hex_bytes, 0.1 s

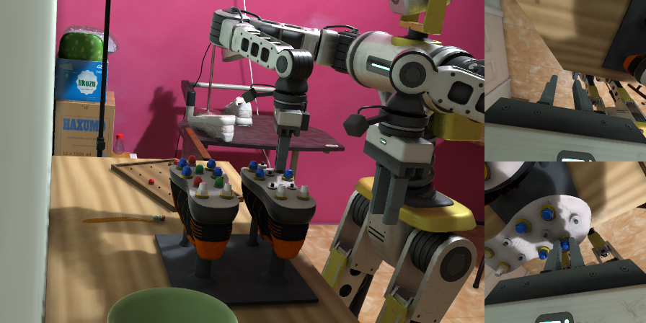R 125 360 1240, 0 100 0, -3 0 100, 16. L 249 303 849, 0 100 0, -26 0 97, 30. Base. Camera 1350, 3 28 96, 99 -12 0

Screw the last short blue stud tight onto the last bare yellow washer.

8008008008037FFAA8FFF800800800800800800B92800800800
